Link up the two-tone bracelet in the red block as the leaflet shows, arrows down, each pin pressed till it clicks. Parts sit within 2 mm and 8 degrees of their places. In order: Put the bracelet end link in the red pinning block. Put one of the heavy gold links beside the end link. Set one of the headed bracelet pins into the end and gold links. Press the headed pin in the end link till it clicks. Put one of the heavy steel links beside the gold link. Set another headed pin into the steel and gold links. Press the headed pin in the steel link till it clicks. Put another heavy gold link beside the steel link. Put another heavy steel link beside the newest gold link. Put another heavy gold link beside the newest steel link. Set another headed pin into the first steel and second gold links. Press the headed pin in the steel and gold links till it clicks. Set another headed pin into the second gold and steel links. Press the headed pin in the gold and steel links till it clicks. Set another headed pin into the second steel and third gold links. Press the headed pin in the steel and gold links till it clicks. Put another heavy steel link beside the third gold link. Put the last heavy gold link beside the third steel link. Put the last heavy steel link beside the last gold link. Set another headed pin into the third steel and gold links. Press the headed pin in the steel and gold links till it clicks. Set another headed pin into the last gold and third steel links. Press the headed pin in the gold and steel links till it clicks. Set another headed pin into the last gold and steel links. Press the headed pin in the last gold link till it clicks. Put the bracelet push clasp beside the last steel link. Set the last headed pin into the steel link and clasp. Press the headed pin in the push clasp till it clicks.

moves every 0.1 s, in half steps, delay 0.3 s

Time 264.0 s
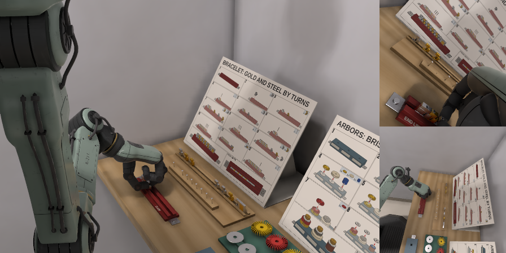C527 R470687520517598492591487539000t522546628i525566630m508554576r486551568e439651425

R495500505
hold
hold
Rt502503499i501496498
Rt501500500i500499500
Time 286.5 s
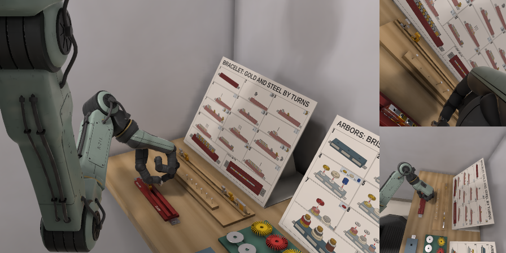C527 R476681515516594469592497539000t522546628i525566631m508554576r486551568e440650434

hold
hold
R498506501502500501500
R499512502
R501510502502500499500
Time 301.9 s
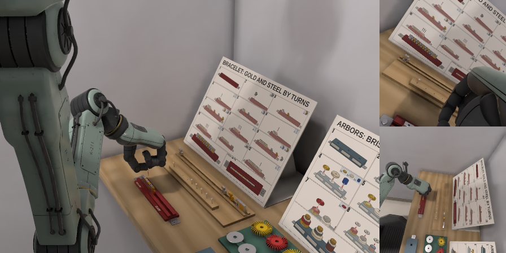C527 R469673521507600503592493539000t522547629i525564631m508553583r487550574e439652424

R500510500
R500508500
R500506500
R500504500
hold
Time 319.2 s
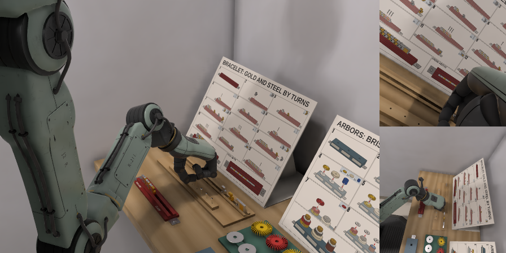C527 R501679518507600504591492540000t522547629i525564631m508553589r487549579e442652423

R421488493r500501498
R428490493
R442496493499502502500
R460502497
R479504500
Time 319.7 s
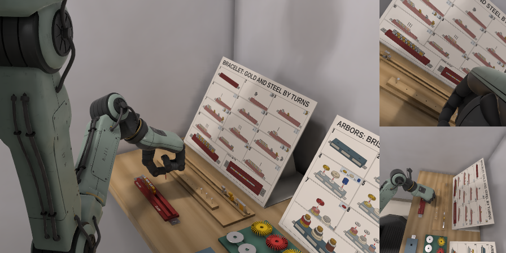C527 R480673516507600503592492539000t522547629i525562631m508553583r487549574e439652420

Rm500500499r500500499
hold
Rm500500498r500500498
Rm500500497r500500498
R501510498504500499500r500501498
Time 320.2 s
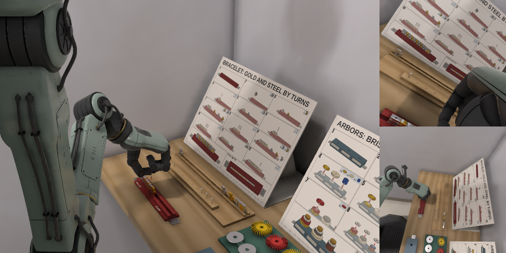C527 R472673515506600503592493539000t522547629i525562631m508553583r487550574e439652419

R501518498506500498500r500501498
R501520498
R501516498
R500512500
R501508502
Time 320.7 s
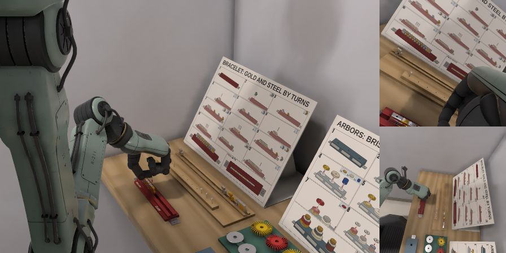C527 R473676515507600505592492539000t522547629i525562631m508553580r487551571e439652417

R500506500
R499504498
R500502500
hold
hold
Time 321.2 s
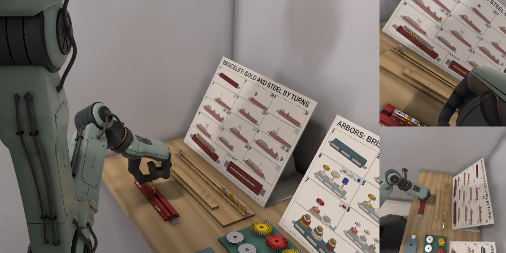C527 R473678515507600505592492539000t522547629i525562631m508553580r487551570e439652415

hold
R499502498
R499506498
R500508500
R500508500
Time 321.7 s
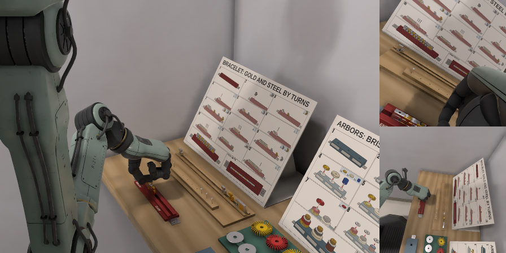C527 R473679515507600505592492539000t522547629i525562631m508553580r487551570e439652415

R500508500
R500510500t500504498m500500499
hold
hold
R500504500m500500501
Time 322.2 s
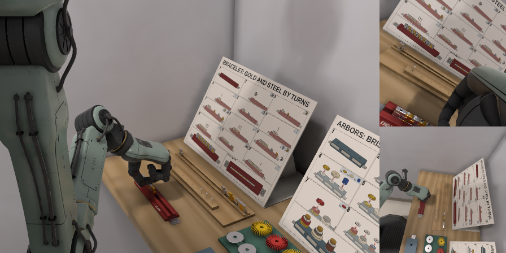C527 R473680515507600505592492538000t522547628i525562630m508553580r487551570e439652414

Rr500500501
Rt500503499i500497499
Rt500501500i500499500m500500499r500499500
Rt500499500i500501500r500500499
hold
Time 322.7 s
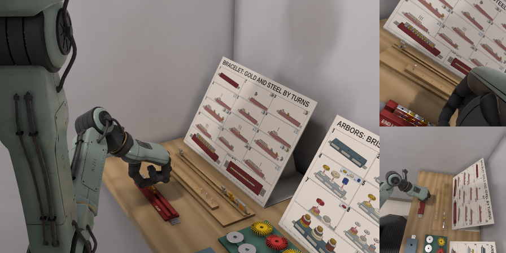C527 R473681515507600505592492539000t522547628i525562630m508553580r487551571e439652414

Rt500498500i500502500
Rt500498500i500502500m500500501r500500501
Rt500495500i499507500m500499505r500499505
Rt500494500i499508500m500500506r500499506
Rt500496500m500500504r500499506
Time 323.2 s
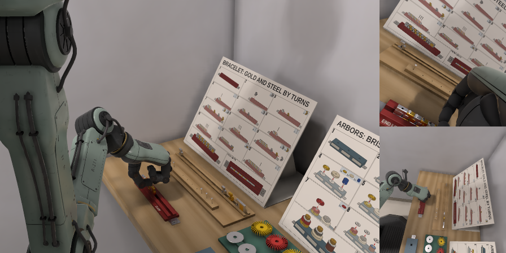C527 R473681515507600505592492539000t522546629i525564631m508553579r487551570e439652414

Rm500500503r500499505
R500498500m500500503
R500492500498500501500r500499502
R503486503496500501500m500500503
R511488509496500501500m500500503r500500501
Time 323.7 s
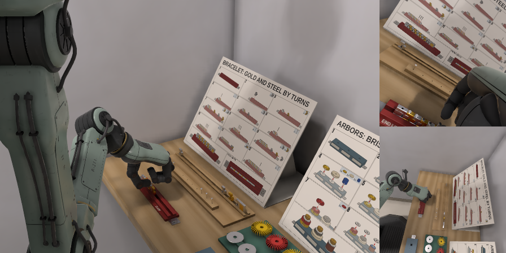C527 R473681515507600505592492539003t522540629i524572631m508552585r487549578e439652414

R518496514
R515502510
R508506506
R502510501
R500514500
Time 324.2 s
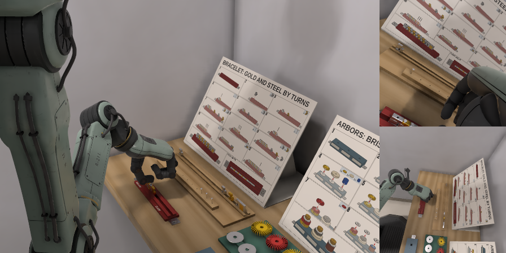C527 R475679517506600503592493539003t522540629i524572631m508552589r487549580e439652418

R500514500
R500514500
R500516500
R500518500t501498503
R500520500
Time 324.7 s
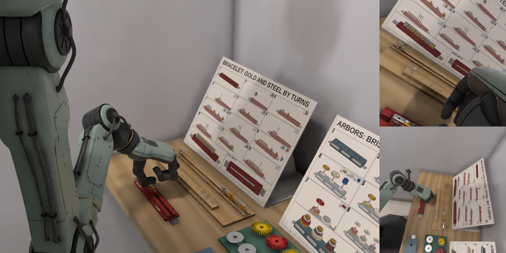C527 R476682517506600503592493539001t522542627i524572631m508552589r487549580e439652418

R500520500t501497504
Rt501496504
hold
Rt501495504
hold
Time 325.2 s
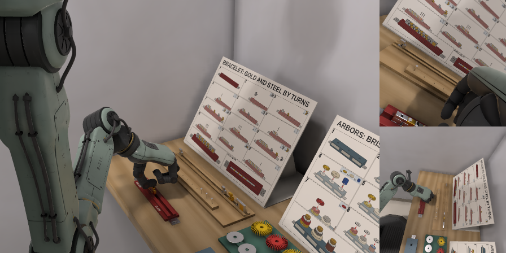C527 R476684518506600503592493539000t522543627i524572631m508552589r487549580e439652418

Rt501494504
R502506499
R508488500t501494505
R520472499498500499500
R551472496493500498500t500499501
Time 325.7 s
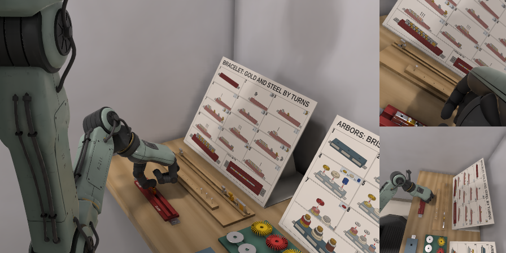C527 R476684518506600503592493539001t522542628i524572631m508552589r487549580e439652418

R579484495491498498500t499503497
R593492493492498500500
R595494492491500498500
R593494493489500499500
R592494495491498498500
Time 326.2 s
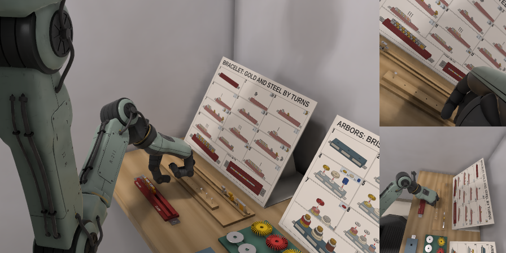C527 R486679517506600499592495540006t523538631i524572631m508552589r487549580e440652422

R588496494491500496500
R581500494491500496500
R559508496
R532516497498500499500
R512514499
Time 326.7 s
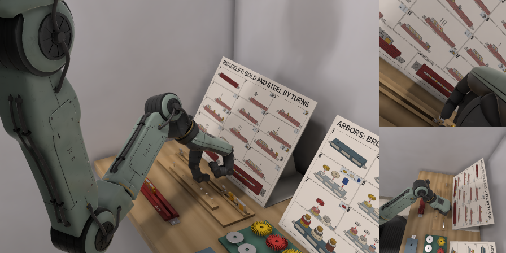C527 R514677514506599489591499541003t522540629i524572631m508552589r487549580e446650431

hold
R500500500
hold
R500504500
R498518501
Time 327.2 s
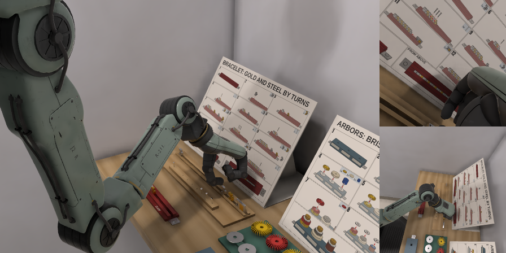C527 R521680513507599487591499541003t522540629i524572631m508552589r487549580e449650434

R498530499
R499532498
R500524500
R500514500
hold
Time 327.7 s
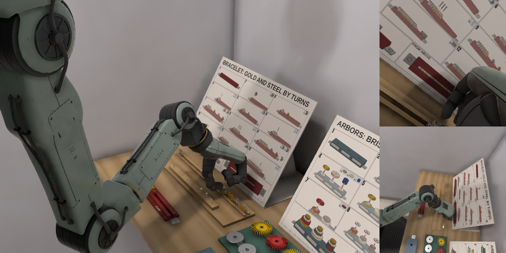C527 R520684513507599487591499541003t522540629i524572631m508552589r487549580e449650433

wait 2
Rt500503500i500496500
Rt500504500i500495500
Rt500504500i500495500
Rt500504500i501495500
Rt500504500i501495500
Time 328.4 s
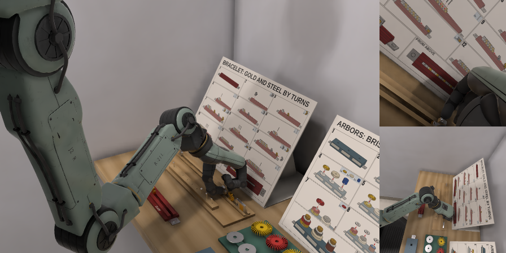C527 R520687513507599487591499541003t522540629i524572631m508552589r487549580e448650432

Rt500500499i500499499
Rt500502498i500498498m500500499r500500499
Rt501505496i501495496m500500496r500500496
Rt501507496i501494496
Ri501494497m500500496r500500496
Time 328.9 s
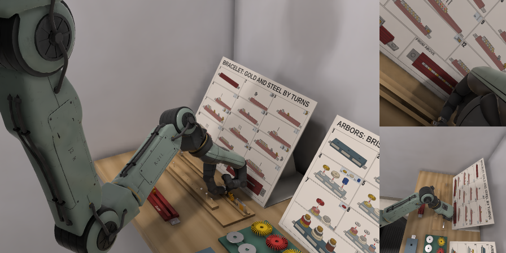C527 R520687513507599487591499541000t522544630i525566631m508552589r487549580e448650432

R500486500m500500496r500500497
R500464500i501494497m500500496r500500497
R479454498m500500496r500500497
R442464493m500500496r500501497
R414482491498500499500
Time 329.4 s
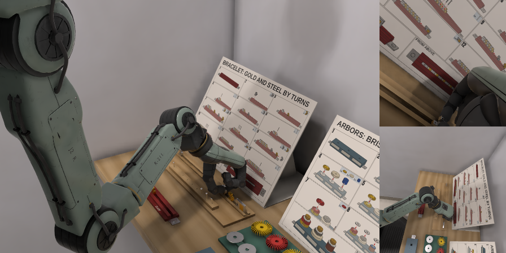C527 R520686513507599487591499541000t522545628i525565630m508552584r487549575e448650432

R404494489496500499500m500500497r500501497
R402502490489502497500
R400508492481502493500m500501498r500501497
R403512494477502492500
R407514495477502492500
